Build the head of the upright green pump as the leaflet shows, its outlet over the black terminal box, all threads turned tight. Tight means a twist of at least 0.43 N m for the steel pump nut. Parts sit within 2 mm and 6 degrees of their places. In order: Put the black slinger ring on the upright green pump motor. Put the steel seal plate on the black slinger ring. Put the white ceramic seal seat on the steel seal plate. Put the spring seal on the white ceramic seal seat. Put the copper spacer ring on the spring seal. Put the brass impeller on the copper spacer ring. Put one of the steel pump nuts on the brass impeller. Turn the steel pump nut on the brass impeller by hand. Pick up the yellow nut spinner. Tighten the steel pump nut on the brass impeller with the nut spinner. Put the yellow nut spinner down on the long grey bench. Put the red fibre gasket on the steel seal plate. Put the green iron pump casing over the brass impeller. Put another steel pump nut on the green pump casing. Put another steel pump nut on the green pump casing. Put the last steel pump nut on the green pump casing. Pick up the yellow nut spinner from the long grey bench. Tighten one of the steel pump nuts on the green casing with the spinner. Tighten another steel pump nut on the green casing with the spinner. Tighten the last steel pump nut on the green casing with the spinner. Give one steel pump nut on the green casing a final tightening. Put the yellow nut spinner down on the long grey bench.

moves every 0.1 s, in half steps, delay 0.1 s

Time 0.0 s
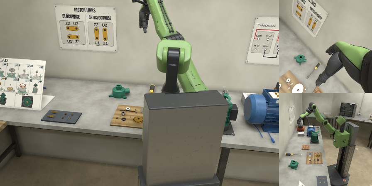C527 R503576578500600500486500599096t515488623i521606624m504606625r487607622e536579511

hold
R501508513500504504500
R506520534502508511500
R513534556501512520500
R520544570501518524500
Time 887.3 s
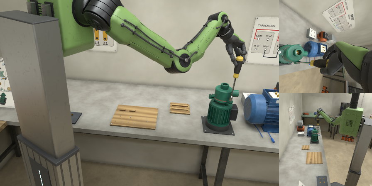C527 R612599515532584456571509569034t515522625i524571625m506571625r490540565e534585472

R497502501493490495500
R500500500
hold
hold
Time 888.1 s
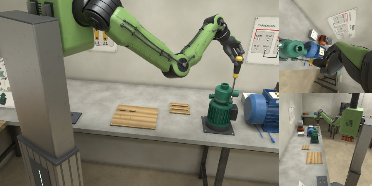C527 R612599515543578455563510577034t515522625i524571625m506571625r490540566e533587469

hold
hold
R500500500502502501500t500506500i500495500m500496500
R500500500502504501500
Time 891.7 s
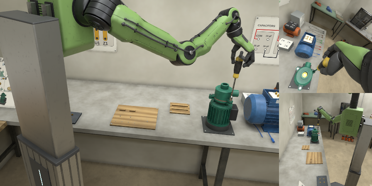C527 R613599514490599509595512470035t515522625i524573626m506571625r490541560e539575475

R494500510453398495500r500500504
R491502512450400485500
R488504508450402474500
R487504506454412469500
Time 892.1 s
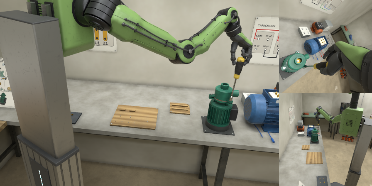C527 R613599515501595469592511537035t515522625i523572626m506571625r490540565e538577477

R488504504463430469500
R490502503475454475500
R496502500488478487500
hold
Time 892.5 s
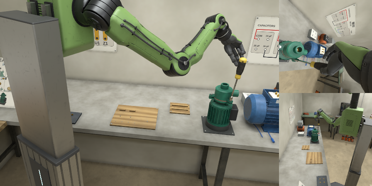C527 R612599515541580455565510576035t515522625i523572626m506571625r490541566e533587470

hold
hold
R499500502502502501500t500506500i500493500m500495500
R500500500503504503500
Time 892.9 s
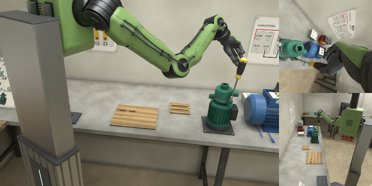C527 R612599515543578455563510577035t515522625i523572626m506571625r490541566e533587469

R502498501504508506500t500506500i500492500m500495500
R502498501507514509500t500505500i500492500m500495500
R504498500513528516500t500505500i500493500m500495500
R507498498522542521500t500505500i500492499m500495500
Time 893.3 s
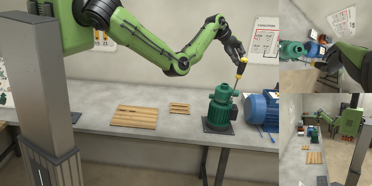C527 R612599515537581455567510574020t515529625i523562626m506565626r490541566e534586471

R510496497533560526500t500505500i500492499m500494500
R510496495539576526500t500505500i500493500m500494500
R510496491543586521500t500505500m500494500
R506498490544590515500t500506500m500494500
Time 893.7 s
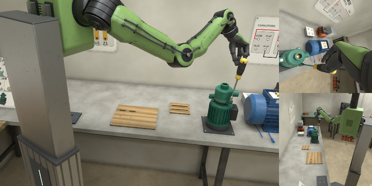C527 R613599515505594466589511543006t515535625i524553626m506558626r490541566e538578476

R502498488543590506500t500506499i500498499m500494499
R501498487542590497500t500503499m500499499
R498498489543590489500t501508497i499496498m500496498r500500499
R494502489545588483500t501515495i498492497m500494497r500500497
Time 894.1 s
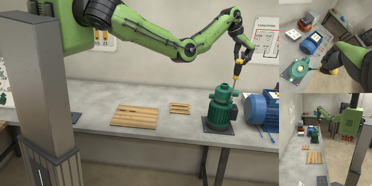C527 R613599514488599500598512484000t515540624i524551626m506552625r490541566e540574476

R490502492550582470500t501515495m500493497
R488504491554570459500t501505499i499497499m500499500r500500497
R488508491551546457500t500501499i499498499m499500500r500501497
R488514491540524462500m500499500r500501498
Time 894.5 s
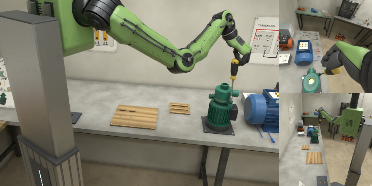C527 R613598514517592535577510436000t515543624i524550625m506551625r490541560e536583466

R494508498525508475500t500502499i499498499r500501499
R497508501511502489500t500507498i499496499m500498499r500500501
Rt500512496i498494497m499496497r500500501
Rt501515494i497491496m499494496r500500499
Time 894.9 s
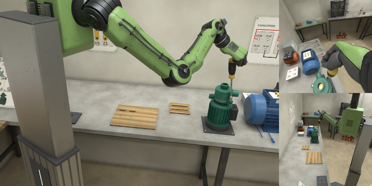C527 R613598513538578549571510430000t516542624i524551626m506550625r490542558e532590456

R500500500500500500500t500514494i498492497
Rr500500499
Ri498492497
Ri497493497
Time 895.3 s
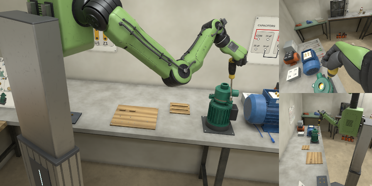C527 R613598513538578549571510430000t516545623i525550626m505549624r490543557e532590457

Rt500511494
R500498500500500500500i498494497r500500499
R500500500
Rm500496498
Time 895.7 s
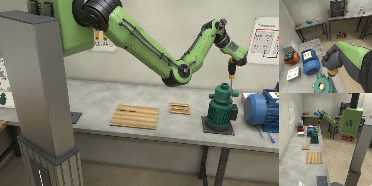C527 R613598513538578549570510430000t516544622i524550625m505549623r490543556e532590457

hold
Rt500510495
Rt499508496i499496499m499498499
Rt498495499i501507501m500509501r500499503
Rt498475502i503523503m500524503r500497506
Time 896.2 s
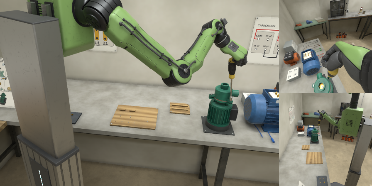C527 R613598514538578549570510430000t516545622i525551625m505550624r490543556e532590457

Rt498465502i501531501m500527502r500497507
Rt498466502i499525500m500523501r500498507
Rt498476499i498513498m500513499r500501504
Rr500501504
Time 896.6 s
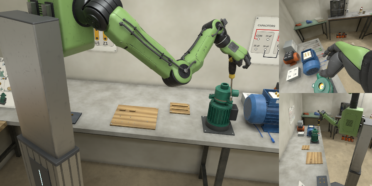C527 R613598513538579549570510430059t514507624i525582627m505581626r490540565e532590457

Rt500501500i499501499m501502500r500501502
Rt500506501r500500501
hold
Rt501504501
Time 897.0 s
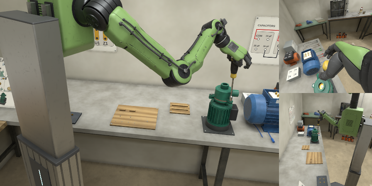C527 R613598513538578549571510430060t514508624i525583626m506583626r490540566e532590457

Ri499499500
hold
hold
hold
R496502500489494506500
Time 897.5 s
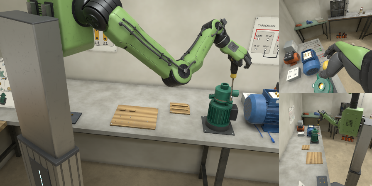C527 R613598513538578549571510430057t515511625i524582626m506583626r490540566e532590457

R493506502478488513500
R495504502475482516500
R497500503473480515500
R497498503476478512500
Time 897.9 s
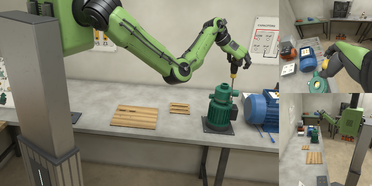C527 R611599513528586542575507434057t515511625i524582626m506583626r490540566e533588460

R497498503477478510500
R497498501477476509500
R497496501478474507500
R497498503478474507500
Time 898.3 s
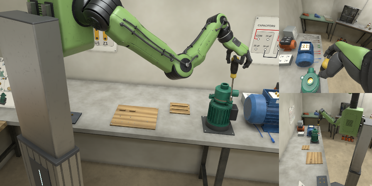C527 R610599513515594530585503447057t515511625i524582626m506583626r490540566e535586464

R494500504481476505500
R495500502489484502500
hold
hold
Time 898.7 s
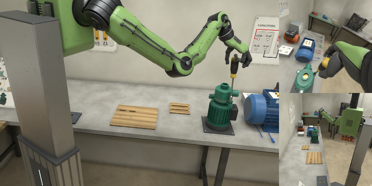C527 R609599513508598519592500461057t515511625i524582626m506583626r490540566e535585466

hold
Rt500504500i500495500m500495500
hold
Rt500504500i500495500m500495500
